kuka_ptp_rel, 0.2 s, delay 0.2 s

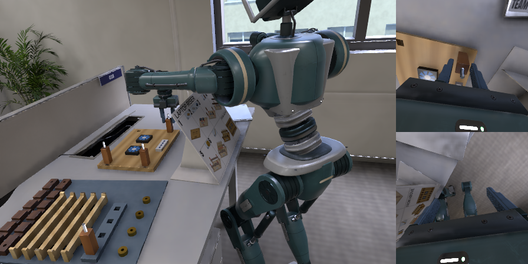R joints 91 43 -80 129 -83 98 -93, 327 -133 209, 0 0 -100, 0 -100 0, 110. L joints 89 46 -102 87 90 -78 -1, 511 263 83, -1 1 -100, -68 -74 0, 40. Torso joints 343. Base. Camera -681 700 605, 81 -40 -43, -48 -87 -9

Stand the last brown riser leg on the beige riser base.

R: PTP_REL {A1 -0.15, A2 0.06, A3 -0.11, A4 0.07, A5 -0.22, A6 -0.11, A7 -0.02}
L: PTP_REL {A1 2.24, A2 9.41, A3 -0.58, A4 9.29, A5 -0.23, A6 -0.81, A7 -0.18}
L: GRIP(40.1)
SET_torso({t1 1.3})
